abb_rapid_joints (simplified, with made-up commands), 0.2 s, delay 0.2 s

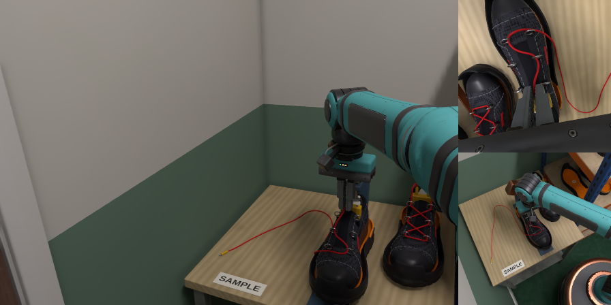R joints -38 2 96 -1 82 34, 546 382 158, 2 -1 -100, -8 100 -1, 5. Camera -238 77 615, 73 58 -36, 61 -79 -7
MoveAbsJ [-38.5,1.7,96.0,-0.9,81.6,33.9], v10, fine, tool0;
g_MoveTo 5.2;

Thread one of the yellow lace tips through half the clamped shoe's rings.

MoveAbsJ [-38.7,-3.3,103.6,-2.3,76.5,31.9], v200, fine, tool0;
g_MoveTo 0.2;
